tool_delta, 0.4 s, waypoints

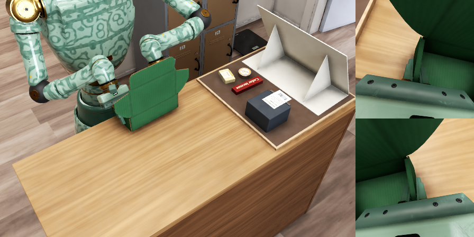R -198 1018 962, 37 80 -48, -80 1 -60, 10. L -31 1019 1091, 36 80 -48, -80 -1 -60, 9. Base. Camera 1052, 0 72 69, 100 0 0

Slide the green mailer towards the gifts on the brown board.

R520500514500500501498 L520500514499500500498 B500501500
